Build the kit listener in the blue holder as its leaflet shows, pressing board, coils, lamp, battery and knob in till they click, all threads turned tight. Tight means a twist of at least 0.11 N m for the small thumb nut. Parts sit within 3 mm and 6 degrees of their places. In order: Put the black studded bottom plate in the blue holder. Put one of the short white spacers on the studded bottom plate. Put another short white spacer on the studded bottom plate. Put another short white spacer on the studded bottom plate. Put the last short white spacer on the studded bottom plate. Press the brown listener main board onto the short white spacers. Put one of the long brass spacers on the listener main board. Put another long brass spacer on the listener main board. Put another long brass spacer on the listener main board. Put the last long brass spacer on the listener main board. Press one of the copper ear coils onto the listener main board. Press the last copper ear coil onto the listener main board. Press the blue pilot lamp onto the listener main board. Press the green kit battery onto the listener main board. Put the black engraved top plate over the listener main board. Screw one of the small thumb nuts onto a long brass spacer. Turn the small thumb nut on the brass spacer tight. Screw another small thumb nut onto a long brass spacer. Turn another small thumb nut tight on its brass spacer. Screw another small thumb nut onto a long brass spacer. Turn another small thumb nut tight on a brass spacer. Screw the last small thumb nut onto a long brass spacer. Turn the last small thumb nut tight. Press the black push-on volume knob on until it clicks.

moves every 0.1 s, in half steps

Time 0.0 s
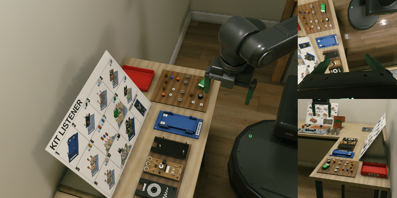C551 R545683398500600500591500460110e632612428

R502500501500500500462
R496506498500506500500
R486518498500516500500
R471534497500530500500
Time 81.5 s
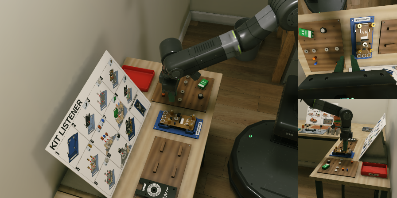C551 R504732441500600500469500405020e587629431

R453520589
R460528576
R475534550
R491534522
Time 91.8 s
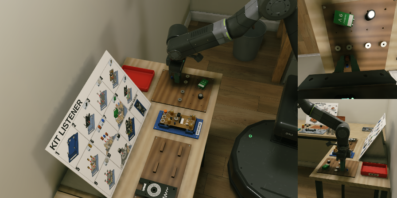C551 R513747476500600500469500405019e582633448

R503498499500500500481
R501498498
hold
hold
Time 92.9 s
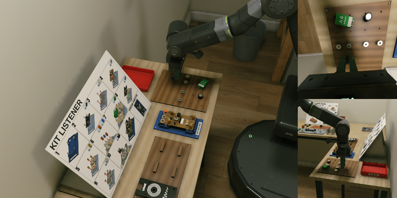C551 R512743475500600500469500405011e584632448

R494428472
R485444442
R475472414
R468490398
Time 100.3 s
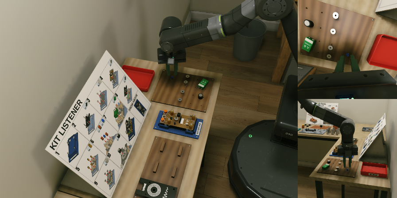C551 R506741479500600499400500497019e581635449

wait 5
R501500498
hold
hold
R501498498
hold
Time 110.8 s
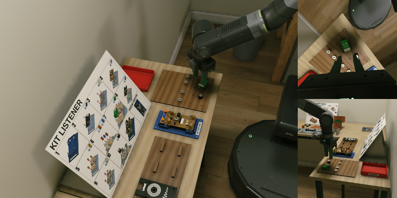C551 R533733462500600499560500420035e605619441

R534520533500444500500
R522528520501464498500
R511532509503482499500
R504522502
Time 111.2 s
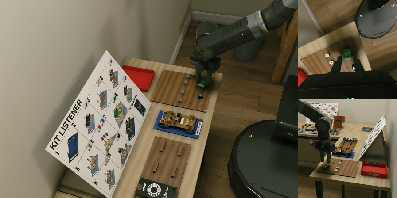C551 R538740467500600500581500441035e604620443

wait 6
R501500498
hold
hold
R501498498
hold
R503500499
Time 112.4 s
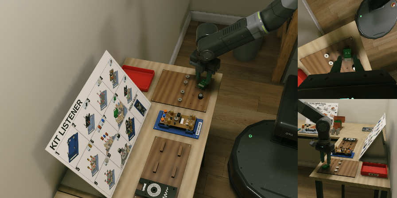C551 R538740467500600500581500441035e603620443

R503512499
R503524499500502500500
R503526499
R503520499
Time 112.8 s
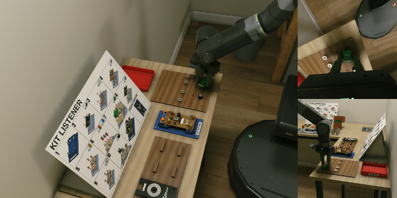C551 R538744467500600500580500440035e601621443

R503512499
hold
hold
R501498498499500502465
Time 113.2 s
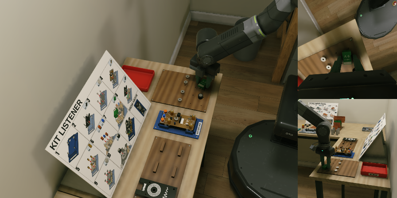C551 R538746467500600500580500440035e599622443

hold
R502498501500500500500
hold
hold
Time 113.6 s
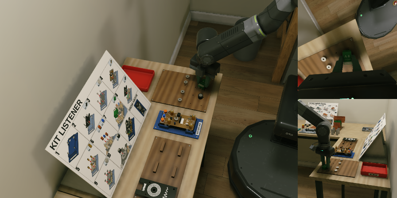C551 R538746467500600500580500440026e600622443

hold
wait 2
R501480498
R502458496500502500500
R498436488500508500500
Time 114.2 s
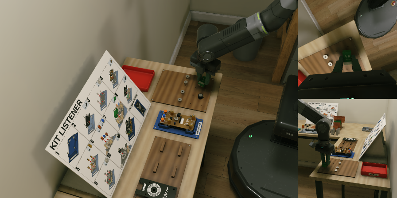C551 R538742466500600500580500440025e603620443

R491426475500516500500
R481446451500534500500
R474474433500548500500
R468492420500556500500
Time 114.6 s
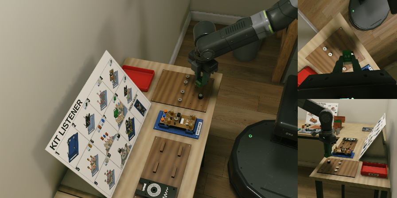C551 R533730455500600500559500419025e608618439

R467498417500558500500
R469500418498558499500
R468498420497558501500
R471498419499558502500
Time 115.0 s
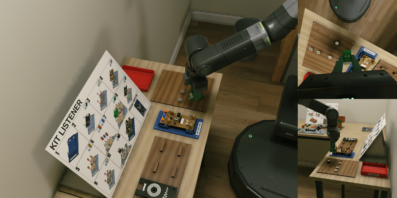C551 R527730439500600500524500403025e603620432

R471500419500558500500
R470500421500558500500
R472498426497554501500
R478498443497542501500
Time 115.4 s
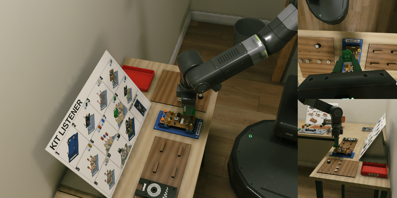C551 R519730420500600500478500402025e599623425

R487498462499528502500
R495498481500514500500
R500498494
hold
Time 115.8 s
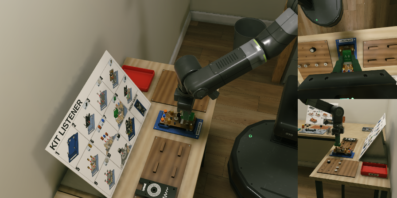C551 R518730417500600500469500405025e597624422

hold
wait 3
R503498503
hold
hold
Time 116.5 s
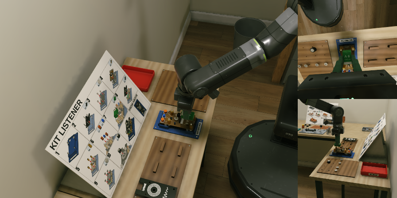C551 R518730417500600500469500405025e597624423

R503498499
hold
R502500501
R502510501
R502520501
R503526499
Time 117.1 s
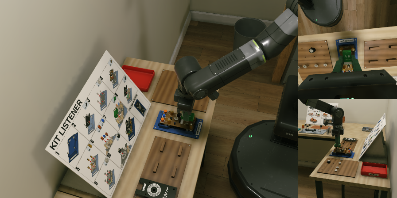C551 R518733417500600500469500405025e596625422

R503526499
R502524501
R502520501
R502520501
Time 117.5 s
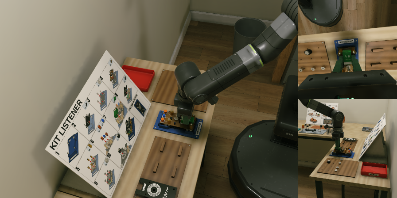C551 R518738417500600500469500405025e594626422

R502520501
R502518501
hold
hold
R502502501
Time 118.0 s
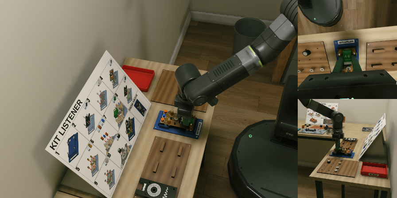C551 R518740417500600500469500405025e593627421

R502496501
hold
hold
R502496501499500502510
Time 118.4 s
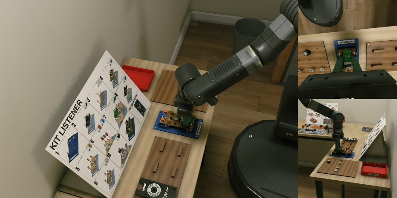C551 R518740417500600500469500405025e593627422

R502496501500500500506
hold
hold
hold
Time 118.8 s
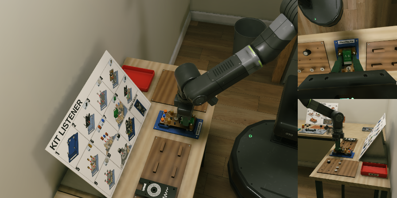C551 R518739417500600500469500405031e593627422

hold
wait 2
R503480499
R502458496
R496448483
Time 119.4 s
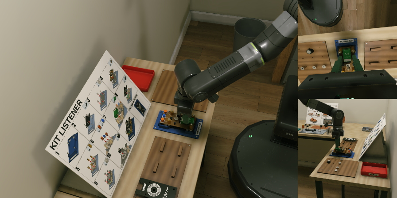C551 R518735417500600500469500405031e595625422

R484452465499500502540
R470472436
R461494410
R456506397
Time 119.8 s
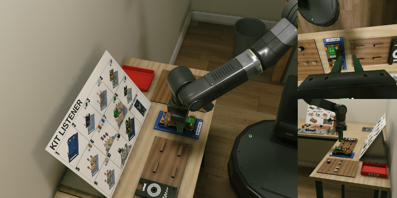C551 R512729404500600500469500405031e593627417

R454508397500498500500
R454506397
R454506397
R456506397
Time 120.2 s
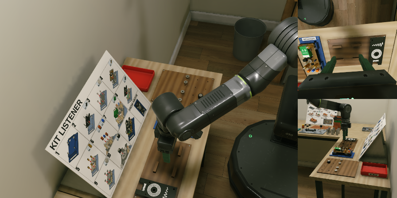C551 R500731378500600500470500405071e584638404

R456506397
R455504399
R458506407
R470504427
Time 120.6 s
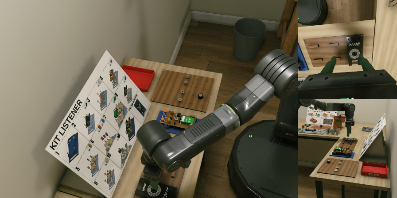C551 R490732357500600500470500405071e575653392

R481502451
R492498477
R498498495
hold
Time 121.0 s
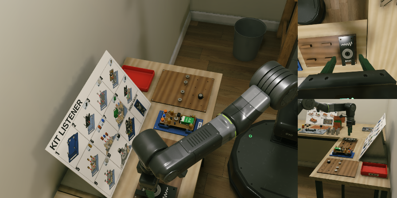C551 R488733352500600500470500405071e573659388

hold
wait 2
R502514501
R502532501
R504548502
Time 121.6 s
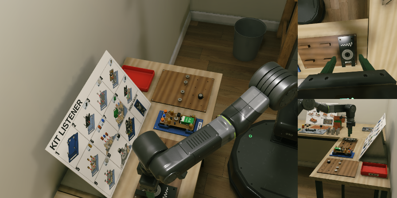C551 R488735352500600500470500405071e572660387

R502552501
R502544501
R502530501
R504514502
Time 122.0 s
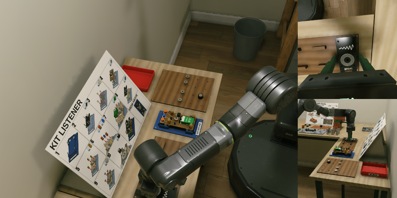C551 R488746352500600500470500405071e571663387

hold
hold
R502498501500500500460
R502498501500500500460
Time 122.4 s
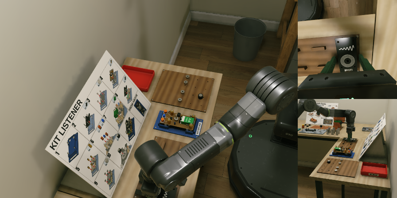C551 R488747352500600500470500405071e571663387

R502498501500500500460
hold
R504498502500500500460
R504498502500500500490
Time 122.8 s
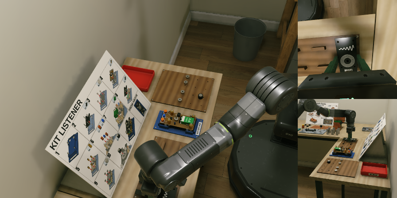C551 R488747352500600500470500405057e571663387

R502498501500500500490
R502498501500500500490
hold
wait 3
R502478501
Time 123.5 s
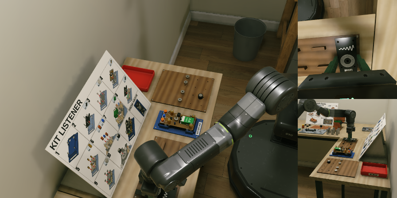C551 R488747352500600500470500405057e571663387

R505456504
R510436524
R516434545
R523450570
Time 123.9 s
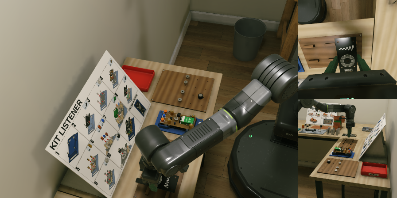C551 R490734359500600500470500405057e574656391

R531476588
R534492596
R533496598
R533498598
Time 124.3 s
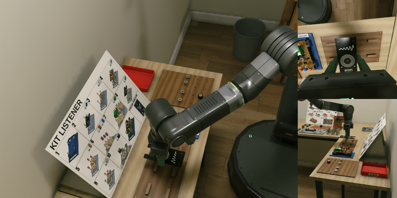C551 R497733380500600500470500405057e580643402

R533498598
R531498597500502500500
R531496593
R525496575
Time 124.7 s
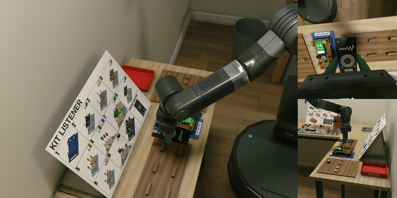C551 R503733398500600499469499405057e585634413

R518498551
R511500526
R505498509
hold
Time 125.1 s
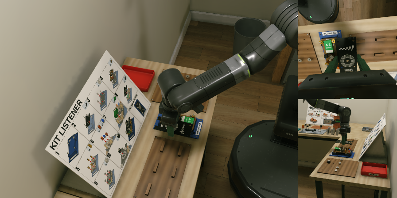C551 R505733405500600500469500405057e587632416

hold
hold
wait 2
R507498516
R512500533
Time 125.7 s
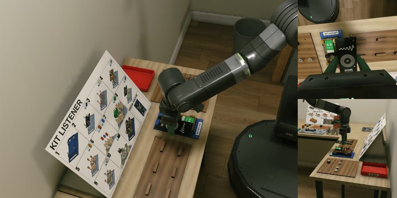C551 R505733407500600500469500405057e587632417

R518500551
R522500561
R519502553502500501500
R514506538
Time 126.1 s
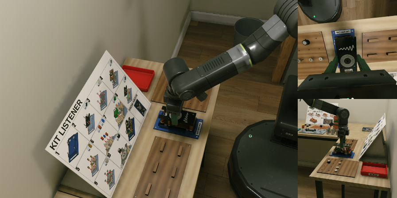C551 R509733417500600500469500405057e589629422

R508510518
R504512506
R502512501
R503512499
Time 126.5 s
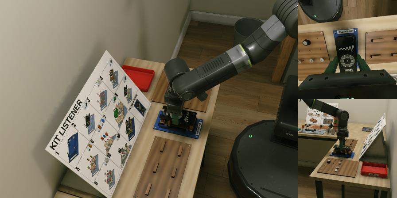C551 R510736420500600500469500405057e589629423

R503512499
R502512501
R502508501
hold
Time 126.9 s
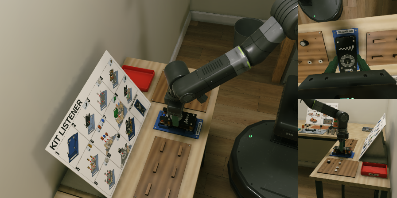C551 R510739420500600500469500405057e588630422

hold
R502500501500500500510
R502500501500500500509
hold
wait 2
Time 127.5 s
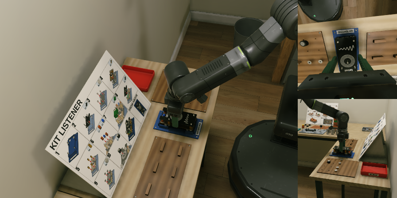C551 R510739420500600500469500405066e588630422

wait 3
R503478499
R502458501500498500500
R502450510500486500500
R505456524500470500460
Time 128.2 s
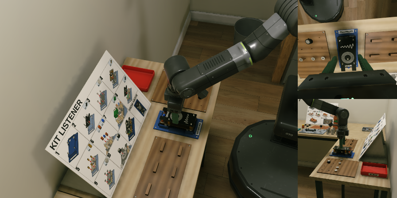C551 R510732420500600500473500404066e590628423

R506478539500448500460
R507498551500432500460
R509510558500424500471
R511510558500420500500
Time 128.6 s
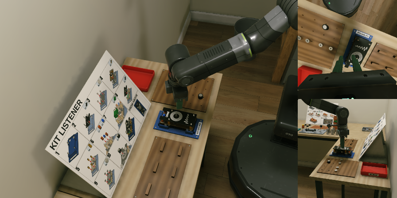C551 R511730431500600500520500402026e592626428

R511510558500420500500
R509512558500422500500
R508518553500426500500
R507526546500434500500
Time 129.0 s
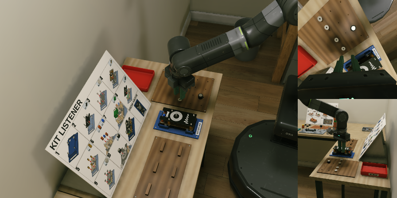C551 R512734443500600500571500429023e591627433

R505534530502458501500
R503538514502482501500
R504524502500494500500
hold
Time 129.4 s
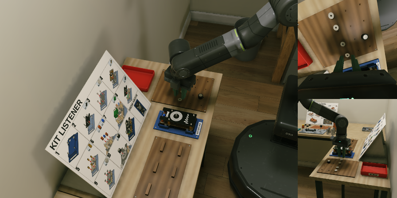C551 R513741447500600500584500445023e588629435

hold
hold
hold
hold
R502514501
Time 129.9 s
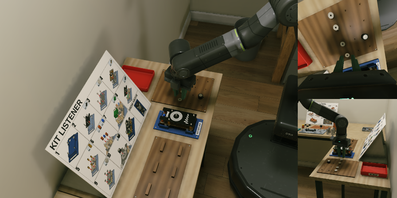C551 R513741447500600500584500445023e588629435

R502528501
R500532500
R503526499
R503514499
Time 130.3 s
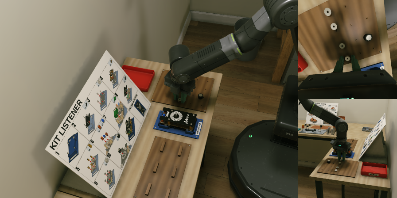C551 R513747447500600500584500445023e585631434

hold
hold
R502498501500500500477
hold
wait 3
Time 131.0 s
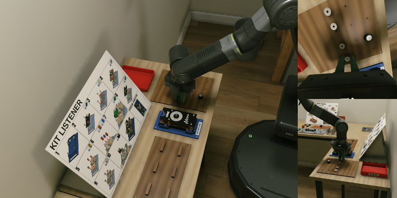C551 R513747447500600500584500445014e584631434

hold
hold
hold
R503480499
R503456499499498502500
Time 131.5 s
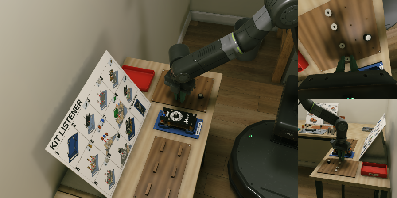C551 R513746447500600500584500445014e585630434

R504432495499488502500
R506424490500474500500
R509442478501450498500
R514472467500426500500
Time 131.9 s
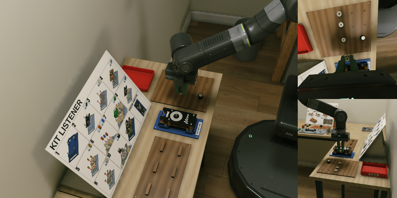C551 R514731444500600500596500471014e593625434

R517492464500416500500
R518496462500414500500
R517498464500414500500
R517500464500414500500
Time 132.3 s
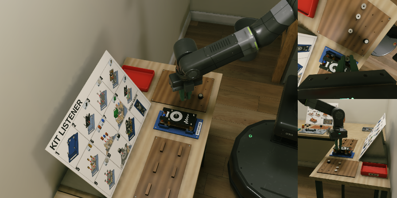C551 R517731437500600500596500528014e596624431

R517500464500414500500
R518498462499412502500
R518498462499412502500
R518498462500414500500
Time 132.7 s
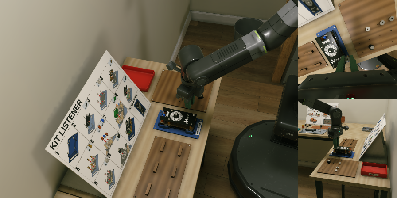C551 R521731427500600500552500586014e599622427

R517498464500416500500
R516498467498420499500
R513498475498438499500
R509500482500458500500
